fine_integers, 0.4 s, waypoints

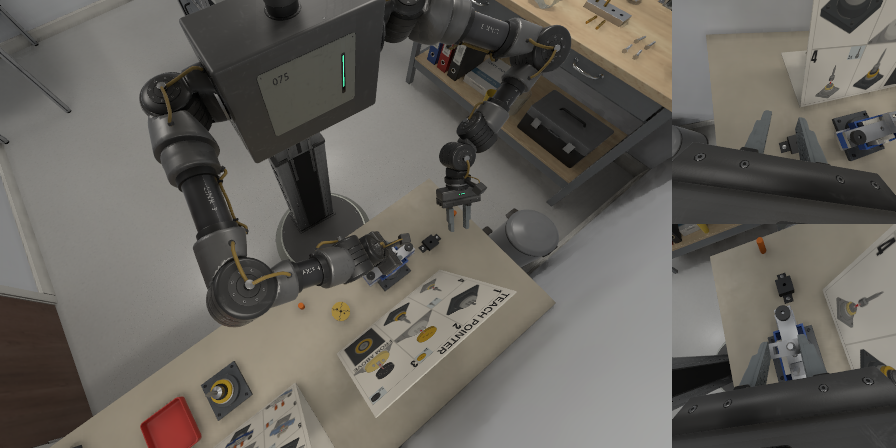R 446 46 973, -1 54 -84, 100 2 0, 38. L 482 256 977, 67 -24 -71, -34 -94 0, 35. Base. Camera 617 -207 1837, -36 17 -92, 52 86 -4
44552,4622,97281,-18753,-19113,-5557,3838,48233,25617,97709,27439,-4815,11408,3477,0,0,0

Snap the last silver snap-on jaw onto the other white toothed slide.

44457,5826,95453,-17990,-19689,-5316,0,48230,25590,97710,27472,-4846,11337,3477,-2,1,-11
